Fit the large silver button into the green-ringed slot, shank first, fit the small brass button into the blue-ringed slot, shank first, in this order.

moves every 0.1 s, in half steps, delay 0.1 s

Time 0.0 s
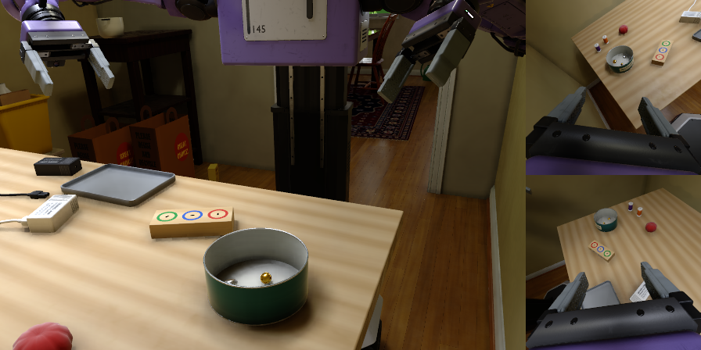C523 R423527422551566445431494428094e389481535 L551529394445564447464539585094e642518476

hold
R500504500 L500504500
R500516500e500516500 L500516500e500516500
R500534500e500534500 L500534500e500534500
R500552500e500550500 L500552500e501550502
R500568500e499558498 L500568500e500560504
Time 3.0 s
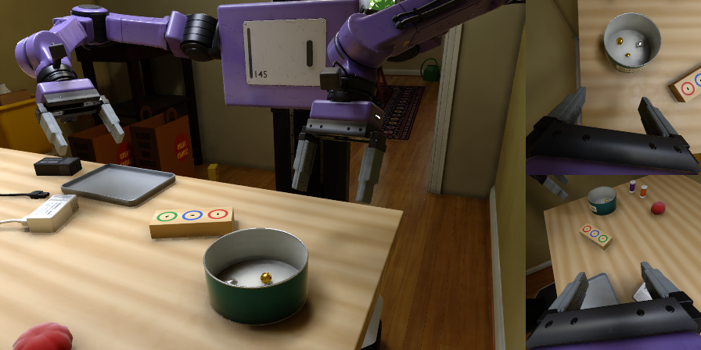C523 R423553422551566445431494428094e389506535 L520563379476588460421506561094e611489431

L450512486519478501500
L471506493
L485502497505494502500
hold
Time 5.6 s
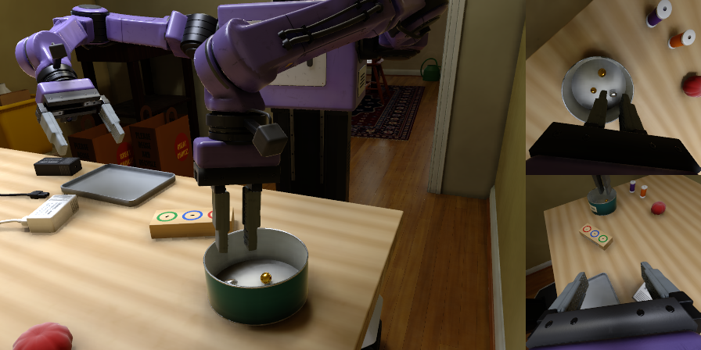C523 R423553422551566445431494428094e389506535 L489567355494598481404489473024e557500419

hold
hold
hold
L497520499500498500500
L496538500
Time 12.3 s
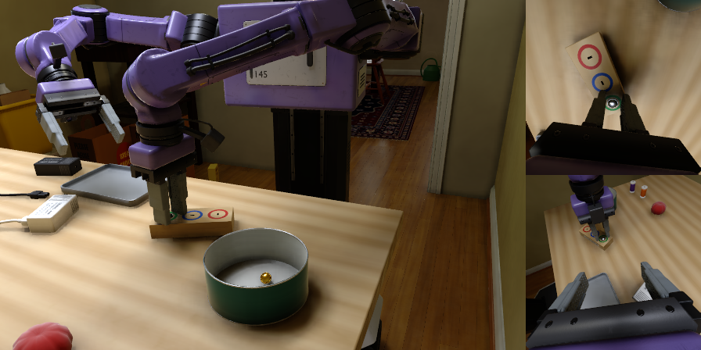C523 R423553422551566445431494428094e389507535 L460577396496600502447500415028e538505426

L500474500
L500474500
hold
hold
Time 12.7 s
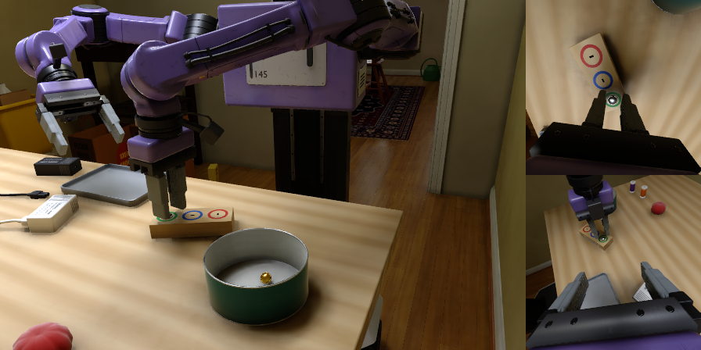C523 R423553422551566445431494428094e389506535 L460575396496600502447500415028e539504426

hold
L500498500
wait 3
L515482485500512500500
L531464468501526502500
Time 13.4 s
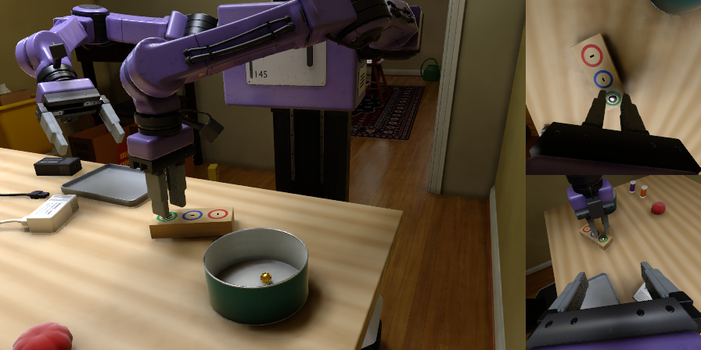C523 R423553422551566445431494428094e389506535 L460574396496600502447500415028e539503426

L554454444501546502500
L572458426501560502497
L585472412501572502500
L590488405501576502500
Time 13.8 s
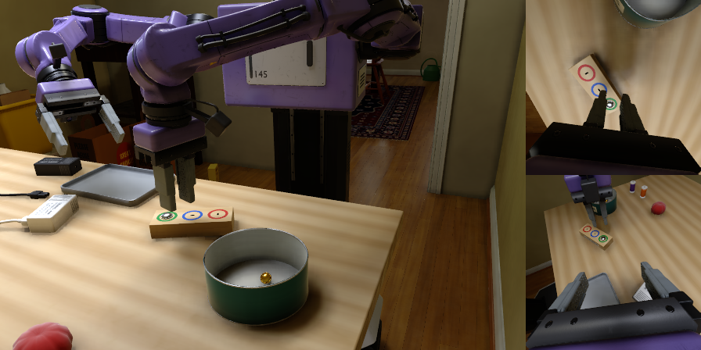C523 R423553422551566445431494428094e389506535 L466568390496600503432499427025e544501424

L592498404502578504500
L593504401500578504500
L594504403500580504500
L592506404499578503497
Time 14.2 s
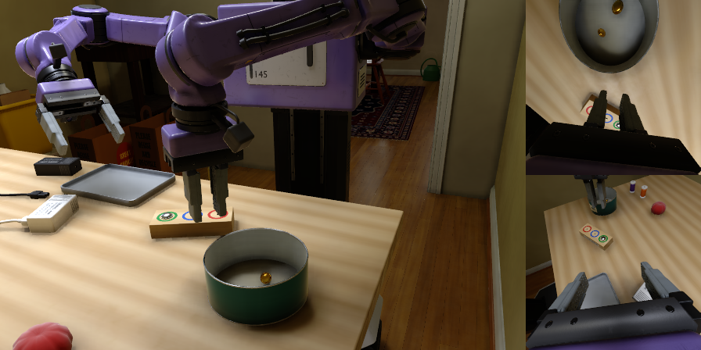C523 R423553422551566445431494428094e389507535 L480567375496600505408498460025e551502420

L582506416499570503500
L568504428501560502500
L550502449500544500500
L533502464500530500500
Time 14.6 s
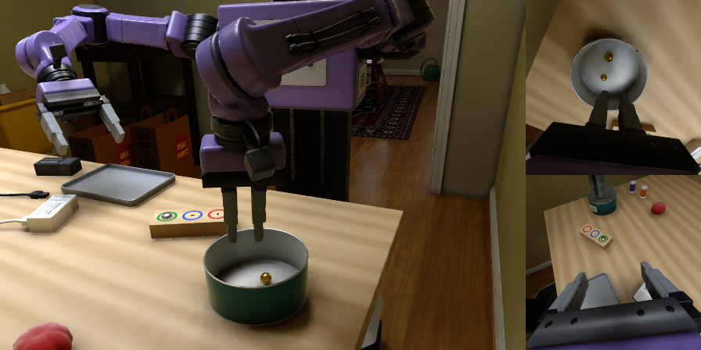C523 R423553422551566445431494428094e389507535 L494568361496600507400496498022e552506419

L519500481498518501500
hold
hold
hold
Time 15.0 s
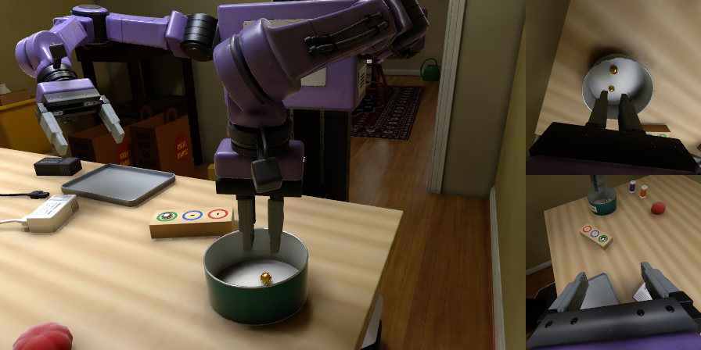C523 R423553422551566445431494428094e389506535 L498568357497600507401496511022e551508419

hold
hold
hold
L500500500
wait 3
L500520500
L500538500
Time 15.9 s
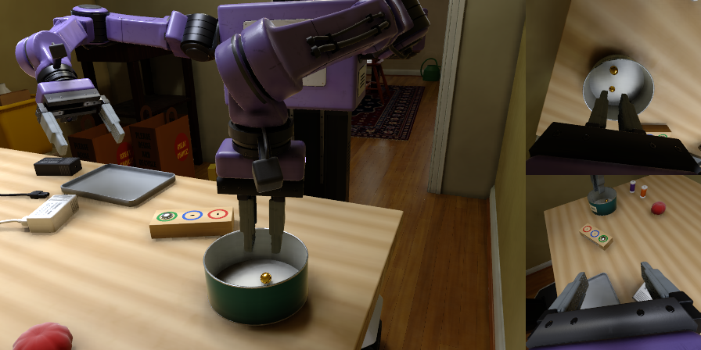C523 R423553422551566445431494428094e389506535 L498568357497600507401496512022e551508419

L500556500500502500500
L500562500
L500560500
L500548500
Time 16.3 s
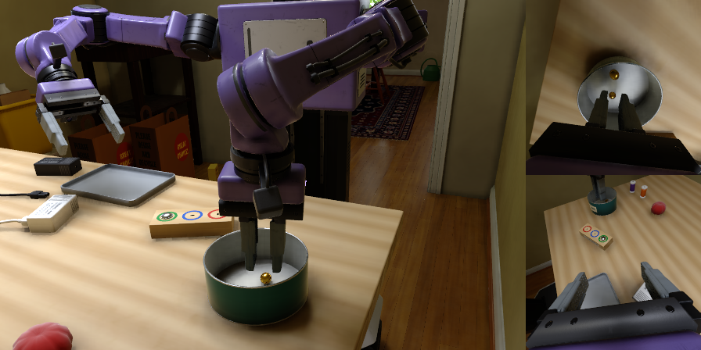C523 R423553422551566445431494428094e389506535 L498576357497600507401496513022e551511419

L500536500
L500524500
hold
hold
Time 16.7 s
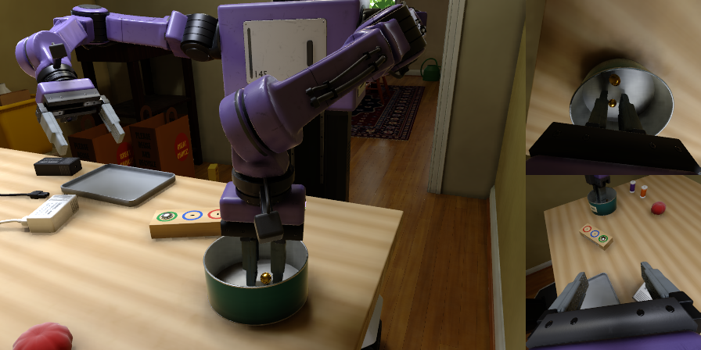C523 R423553422551566445431494428094e389506535 L498582357497600507401496513022e551515419

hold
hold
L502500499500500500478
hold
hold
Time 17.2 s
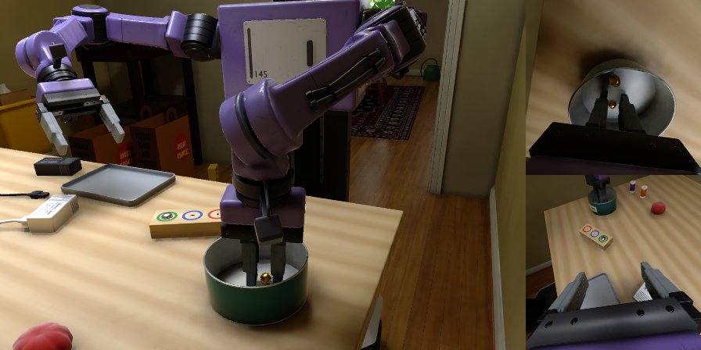C523 R423553422551566445431494428094e389507535 L498582357497600507401496513015e551515419

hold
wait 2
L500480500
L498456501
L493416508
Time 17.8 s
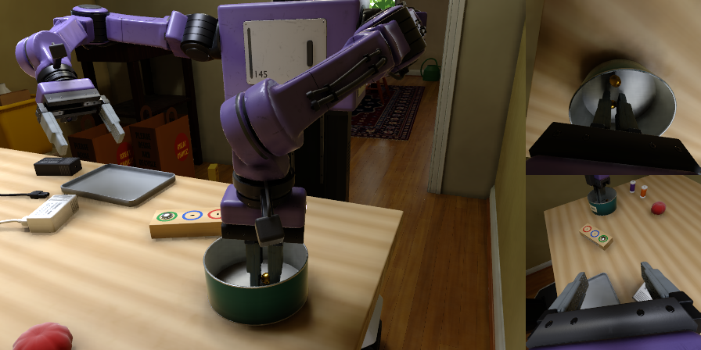C523 R423553422551566445431494428094e389507535 L498582357497600507401496513014e551515419

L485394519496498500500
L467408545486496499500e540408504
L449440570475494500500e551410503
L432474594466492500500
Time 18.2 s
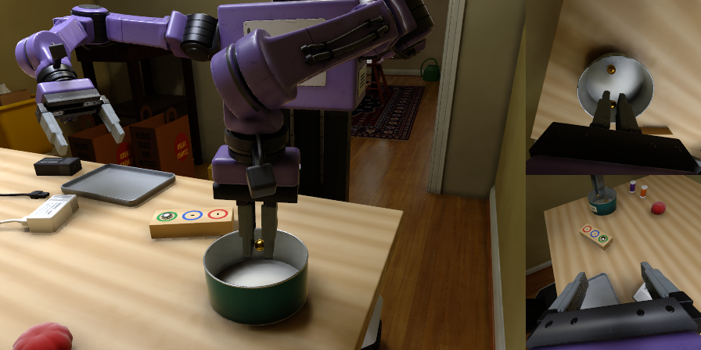C523 R423553422551566445431494428094e389506535 L496569359497600504401496512015e554506419

L418492611461492503500
L411502619458492502500
L407510624460492501500
L412522616465492503500
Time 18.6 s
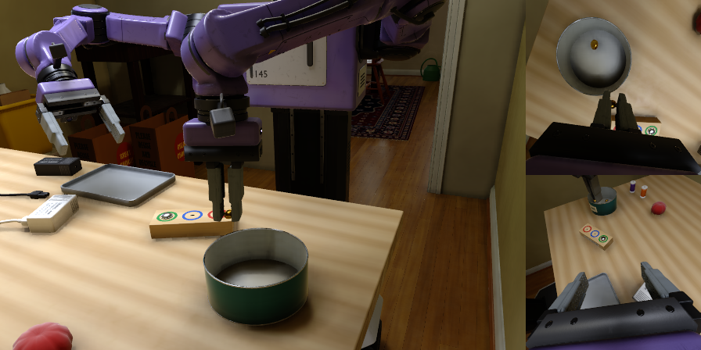C523 R423553422551566445431494428094e389506535 L484566374498599484400499508014e559494420

L420532605471494501500
L439532582479496502500
L457526556
L477516533492498502500
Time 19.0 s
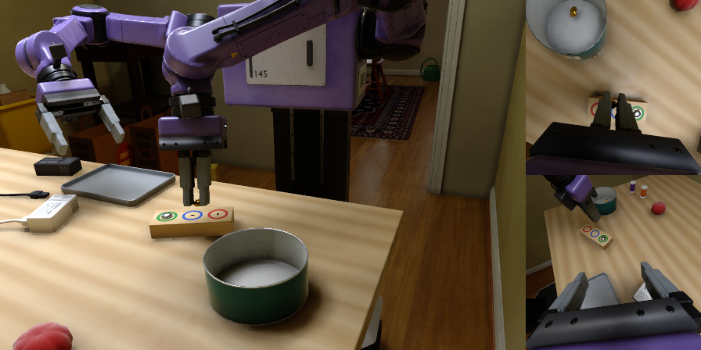C523 R423553422551566445431494428094e389506535 L471569390498595467400500505014e550490424

hold
hold
L499500503500500500500
L500500500
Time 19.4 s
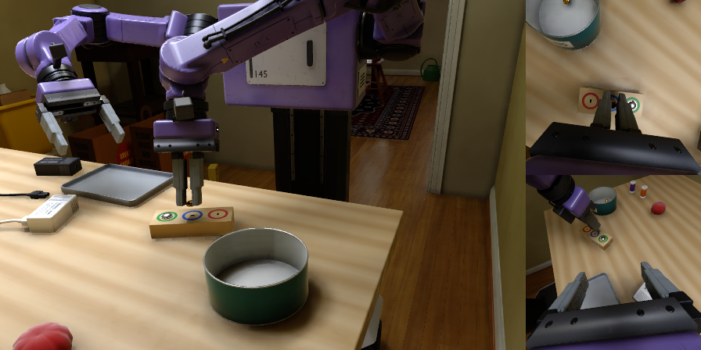C523 R423553422551566445431494428094e389506535 L468571394498593464400499504014e547490426

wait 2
L500506500
L500512500
L500518500
L501518497
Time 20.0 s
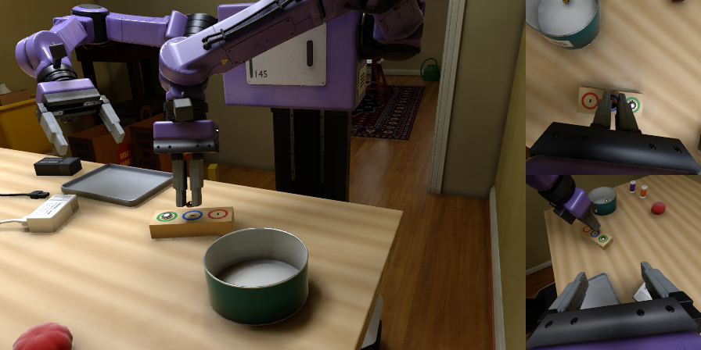C523 R423553422551566445431494428094e389506535 L468572394498593464400499504014e547491425

L501518497
L501516497
L500514500
L501510502
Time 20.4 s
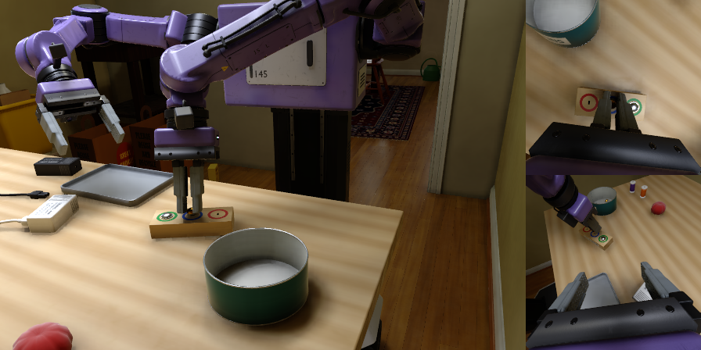C523 R423553422551566445431494428094e389506535 L468575394498593464400499504014e547492425

L500504504
L501504506
L500506504
hold
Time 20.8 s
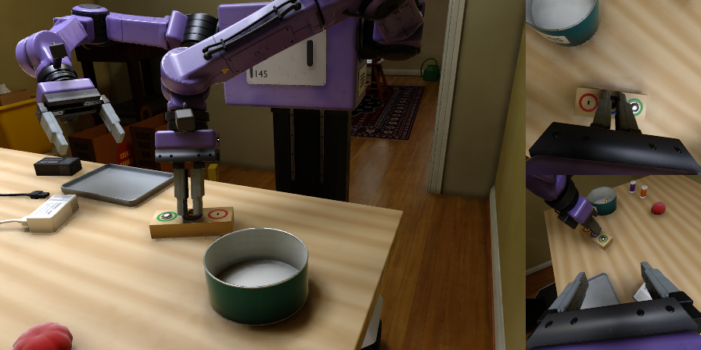C523 R423553422551566445431494428094e389506535 L468576395498593464400499504014e546493425

L500504500
L500504500500500500510
hold
hold
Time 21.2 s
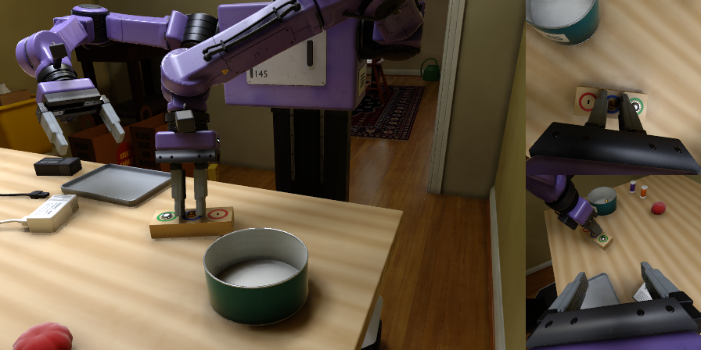C523 R423553422551566445431494428094e389506535 L468576395498593464400500504024e546493425

hold
L500482500
L503460501501502502511
L511432508503512505500
L521416518506522511515
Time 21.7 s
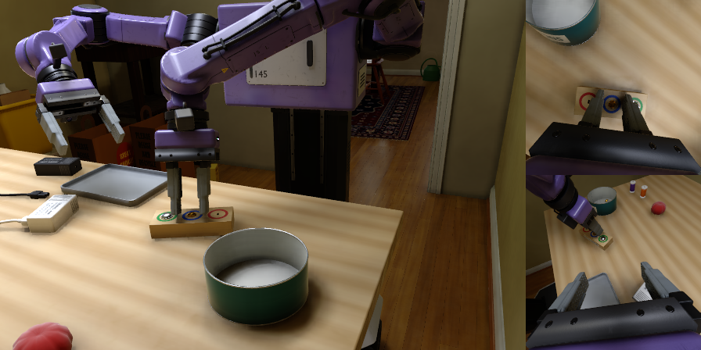C523 R423553422551566445431494428094e389506535 L468574395498593464400499504035e547492425

L533406528508534519500
L540408533509540522508
L537418532509540522500
L530434527508534519500
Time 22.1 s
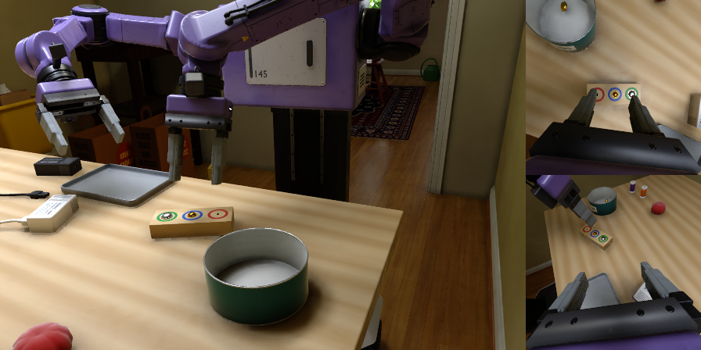C523 R423553422551566445431494428094e389506535 L472561398486594468402491518057e560485424

L522454520507524512500
L514470513504516507500
L508484507
L505492504501504502503
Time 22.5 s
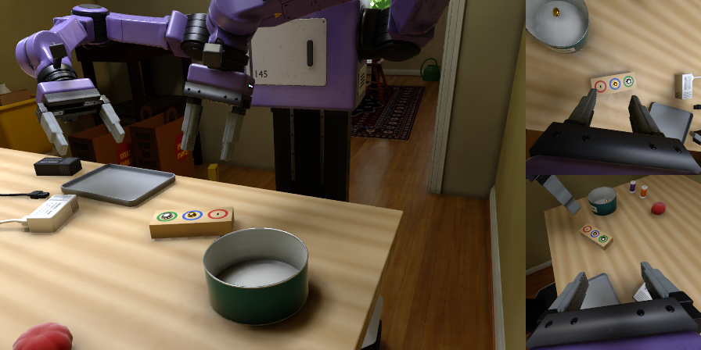C523 R423553422551566445431494428094e389506535 L476553402473593475407483533058e573484423

hold
hold
L500500500
hold
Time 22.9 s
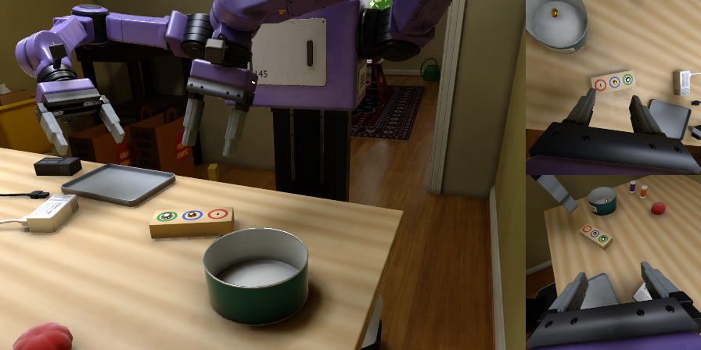C523 R423553422551566445431494428094e389506535 L477552402472593475408482534061e574483423

hold
hold
hold
hold
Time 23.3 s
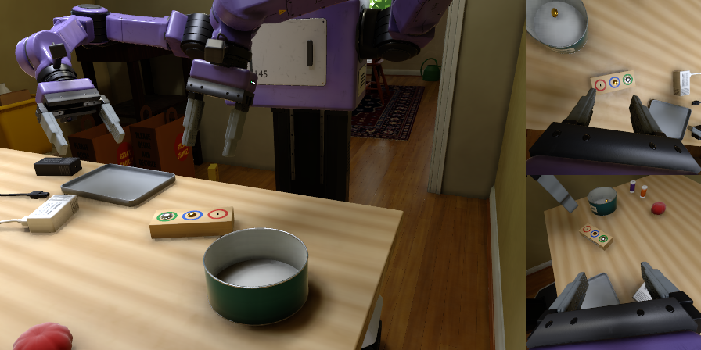C523 R423553422551566445431494428094e389506535 L477552402472593475408482534061e574483423

hold
hold
hold
hold
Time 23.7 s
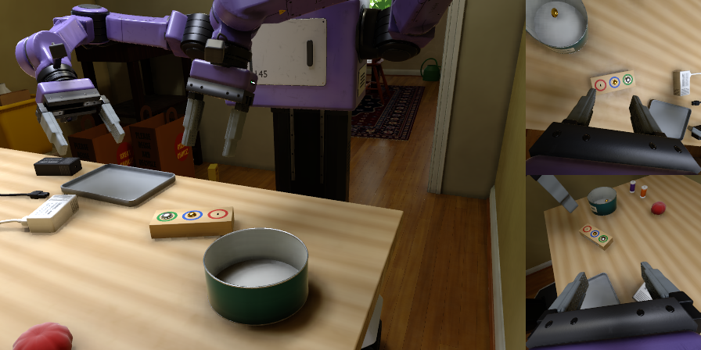C523 R423553422551566445431494428094e389506535 L477552402472593475408482534061e574483423

done
